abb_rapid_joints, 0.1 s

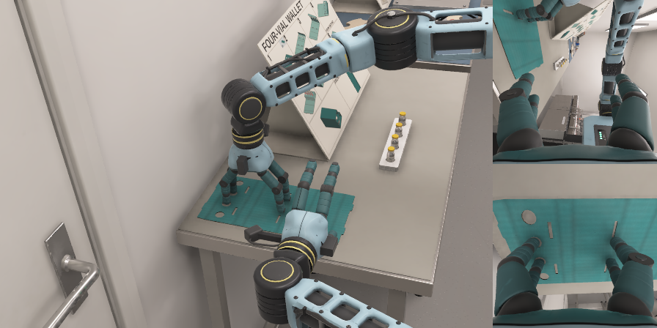R joints 85 19 -100 48 96 -80 -137, 607 -178 16, -4 1 -100, -97 25 4, 100, tips 19 -58 131, 19 58 131, -19 58 131, -19 -58 131. L joints 58 36 -71 78 152 -66 85, 474 -6 141, -26 -96 -9, -2 -9 100, 112, tips 19 66 131, 19 -66 131, -19 -66 131, -19 66 131. Torso joints 677. Base. Camera 470 761 765, 13 -81 -57, -99 -10 -8
T_ROB_R: MoveAbsJ [85.2,19.3,-99.8,48.2,95.8,-79.7,-136.6], vmax, fine, tool0;
T_ROB_R: g_MoveTo 100.4;
T_ROB_R: Set_thumb [18.6,-58.4,131.1];
T_ROB_R: Set_index [18.6,58.2,131.4];
T_ROB_R: Set_middle [-18.6,58.2,131.4];
T_ROB_R: Set_ring [-18.6,-58.1,131.4];
T_ROB_L: MoveAbsJ [58.0,35.8,-70.9,77.6,152.4,-65.7,85.2], vmax, fine, tool0;
T_ROB_L: g_MoveTo 111.7;
T_ROB_L: Set_thumb [18.6,66.0,131.1];
T_ROB_L: Set_index [18.6,-66.1,131.0];
T_ROB_L: Set_middle [-18.6,-66.1,131.0];
T_ROB_L: Set_ring [-18.6,66.1,131.0];
Set_torso [676.6];
Set_base [0.0,0.0,0.0];

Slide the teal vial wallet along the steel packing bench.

T_ROB_R: MoveAbsJ [84.7,19.6,-99.8,49.0,95.5,-79.2,-136.1], vmax, fine, tool0;
T_ROB_R: g_MoveTo 100.7;
T_ROB_R: Set_thumb [18.6,-58.2,131.6];
T_ROB_R: Set_index [18.6,58.5,131.3];
T_ROB_R: Set_middle [-18.6,58.5,131.3];
T_ROB_R: Set_ring [-18.6,-58.5,131.3];
T_ROB_L: MoveAbsJ [58.0,35.6,-70.9,77.3,152.4,-65.8,85.2], vmax, fine, tool0;
T_ROB_L: Set_thumb [18.6,66.1,131.0];
Set_base [0.0,-0.1,0.0];
